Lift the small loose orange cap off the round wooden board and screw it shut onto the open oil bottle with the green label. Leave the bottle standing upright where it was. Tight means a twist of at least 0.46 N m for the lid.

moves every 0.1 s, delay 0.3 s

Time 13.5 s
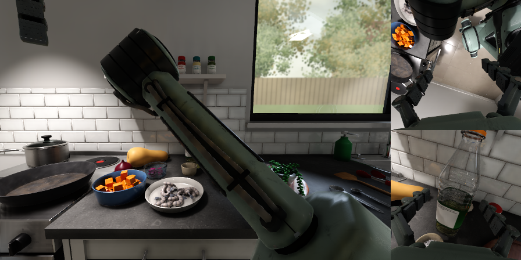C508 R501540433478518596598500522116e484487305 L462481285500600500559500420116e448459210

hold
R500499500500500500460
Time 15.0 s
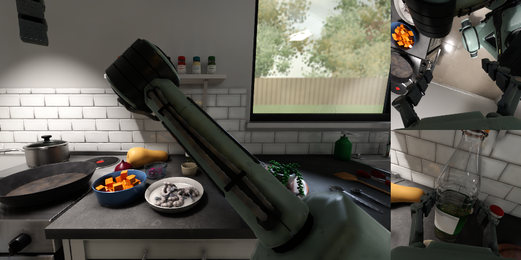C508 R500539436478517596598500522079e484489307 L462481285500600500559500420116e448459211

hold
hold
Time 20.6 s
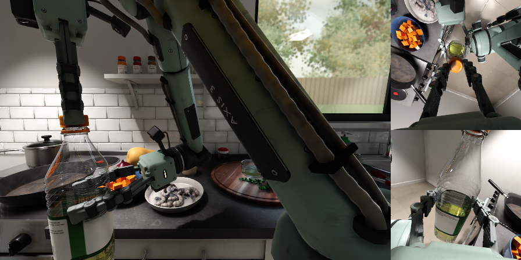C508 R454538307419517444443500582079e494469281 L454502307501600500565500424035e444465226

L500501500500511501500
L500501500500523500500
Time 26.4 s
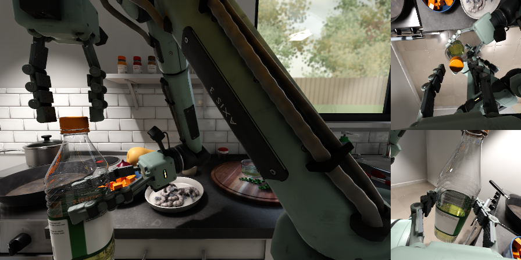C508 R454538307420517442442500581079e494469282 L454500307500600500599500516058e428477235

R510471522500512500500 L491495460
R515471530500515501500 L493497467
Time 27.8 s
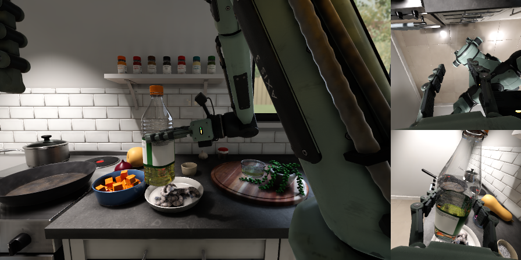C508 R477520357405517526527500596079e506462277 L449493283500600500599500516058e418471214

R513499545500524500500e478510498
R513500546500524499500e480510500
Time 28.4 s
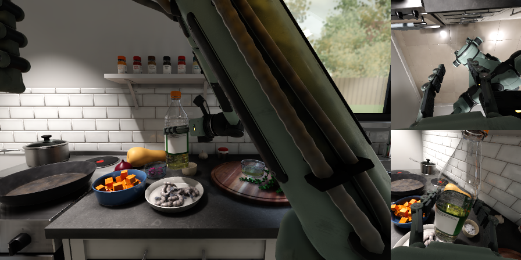C508 R486520387432517572573500569079e495467277 L449493283500600500599500516058e418471214

R514500550500519500500e484519522
R514501549500516500500e485522527
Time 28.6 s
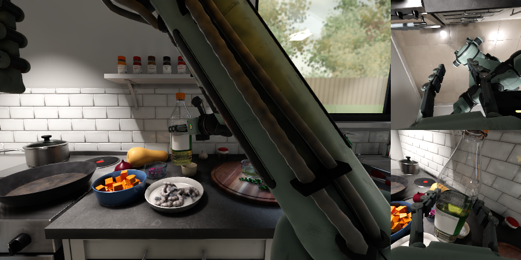C508 R489520398446517583584500555079e492469279 L449493283500600500599500516058e418471214

R514505546500513500500e488523531
R511516539e492523534
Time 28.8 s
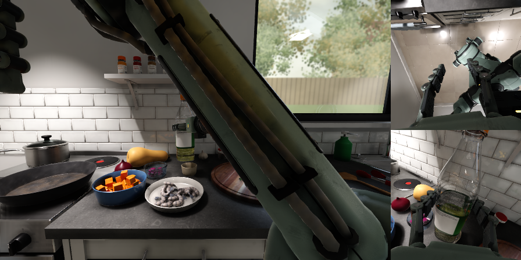C508 R493520410460517590591500540079e488473283 L449493283500600500599500516058e418471214

R508529530e495524535
R505534518500501500500e494523527
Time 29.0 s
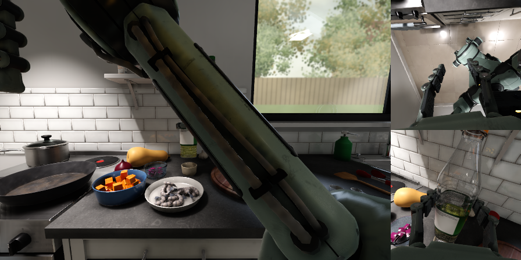C508 R496520421472517594596501529079e485478289 L449492283500600500599500516058e418471214

R503533508e492521518
R500524502500500499500e493516511
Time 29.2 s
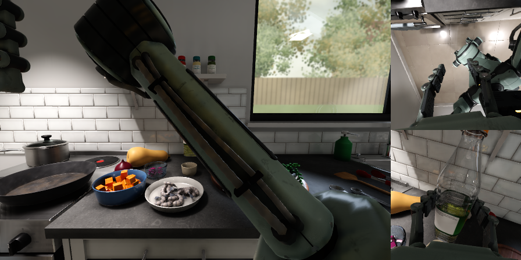C508 R499523430477518596597501523079e484483297 L449493283500600500599500516058e418471214

R500517501e495511506
R500508500e498505503
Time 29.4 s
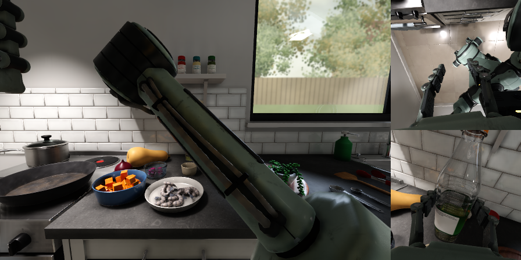C508 R500531435478517596597501522079e482488303 L449493283500600500599500516058e418471214

Re500501500
hold
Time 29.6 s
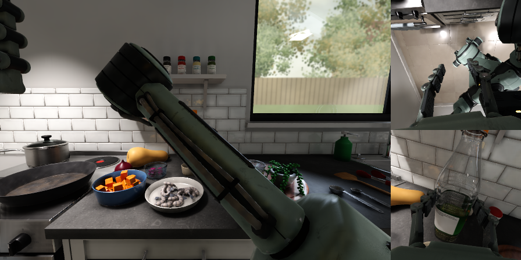C508 R500537435478517596597500522079e481492306 L449493283500600500599500516058e418471214

hold
R499500500500500500537
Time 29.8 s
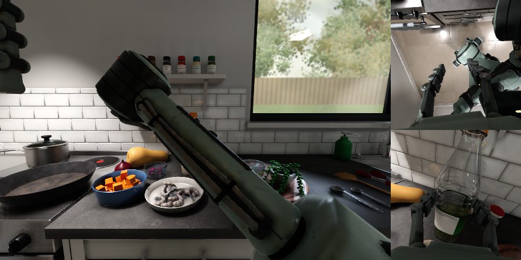C508 R500539436478517596597500522079e480493307 L449493283500600500599500516058e418471214

hold
hold
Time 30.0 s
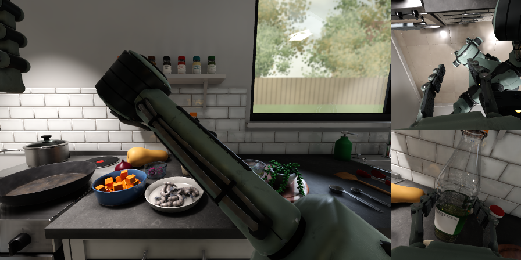C508 R500539436478517596597500522079e480493307 L449492283500600500599500516058e418471214

hold
hold
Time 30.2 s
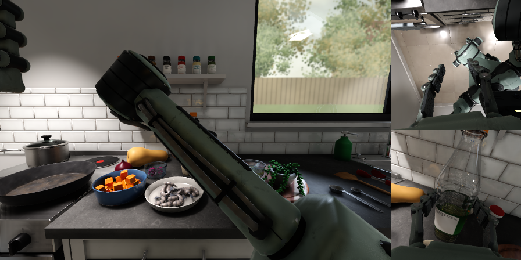C508 R500539436478517596597500522079e480493307 L449492283500600500599500516058e418471214

R501501500
hold
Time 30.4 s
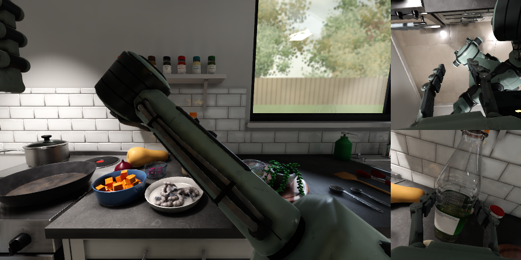C508 R500539436478517596597500522080e480493307 L449492283500600500599500516058e418471214

hold
R500500498
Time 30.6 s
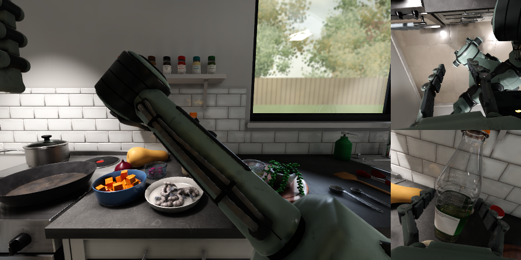C508 R500539436478517596597500522107e480493307 L449492283500600500599500516058e418471214

R502498491
R504495483e498491487
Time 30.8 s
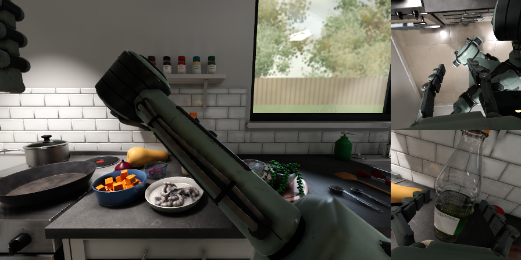C508 R500539436478517596597500522116e480493307 L449492283500600500599500516058e418471214

R506492473e498486480
R507490467e497485475
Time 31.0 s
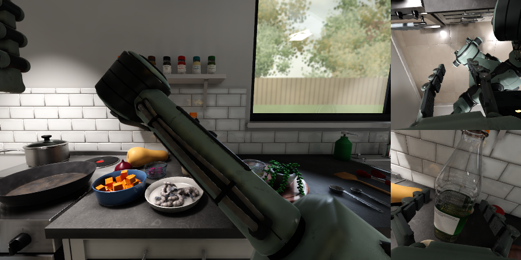C508 R500539435478517596597500522116e480493307 L449492283500600500599500516058e418471214

R508489464e497486472
R508490465e498486472
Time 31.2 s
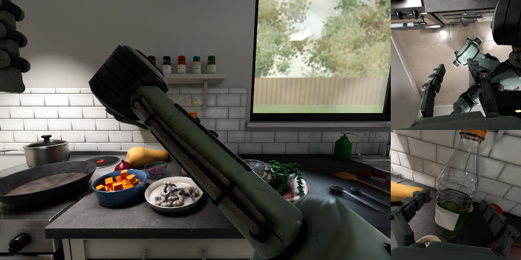C508 R501538433478517596597500522116e479492304 L449492283500600500599500516058e418471214

R507491470e499488476
R505493478e499491481
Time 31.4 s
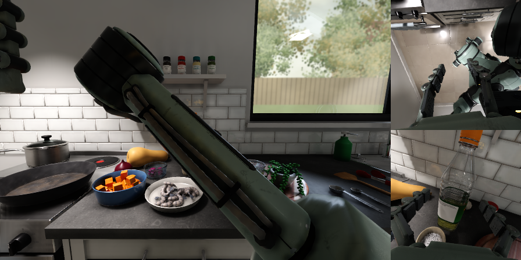C508 R503536424478517596597500522116e479489298 L449493283500600500599500516058e418471214

R503496488 L500500500
hold
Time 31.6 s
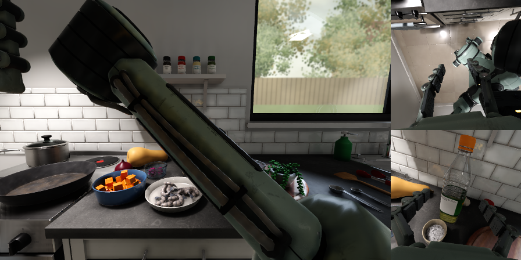C508 R505534416478517596598500522116e478485292 L449493283500600500599500516058e418471214

hold
hold
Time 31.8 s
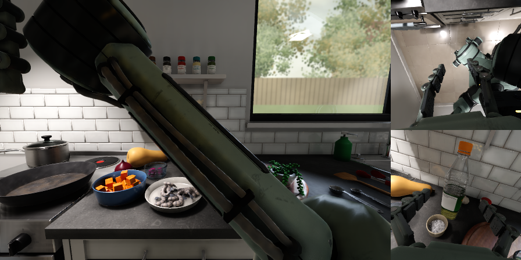C508 R506532411478517596597500522116e478484288 L449493283500600500599500516058e418471214

hold
hold
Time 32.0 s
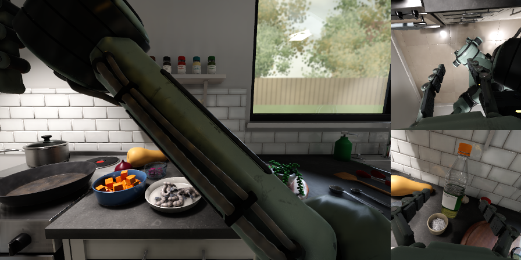C508 R506532410478517596597500522116e478483287 L449493283500600500599500516058e418471214

hold
hold
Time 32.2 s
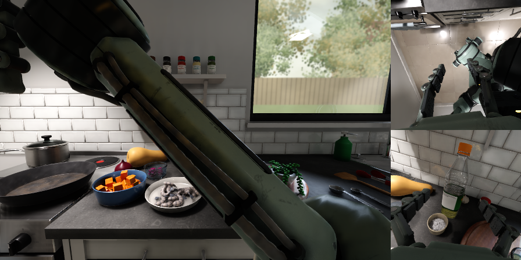C508 R506532410478517596597500522116e478483287 L449493283500600500599500516058e418471214

hold
hold
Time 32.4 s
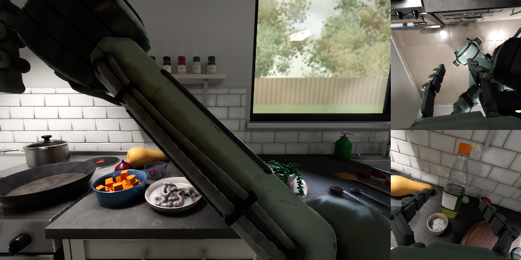C508 R506532410478517596597500522116e478483287 L449493283500600500599500516058e418471214

hold
hold
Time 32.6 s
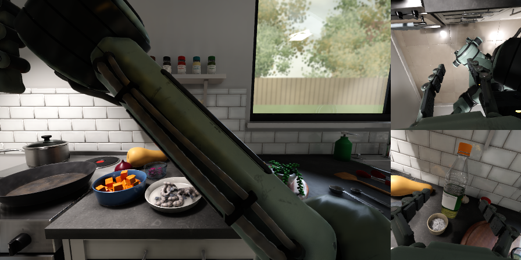C508 R506532410478517596597500522116e478483287 L449493283500600500599500516058e418471214

done
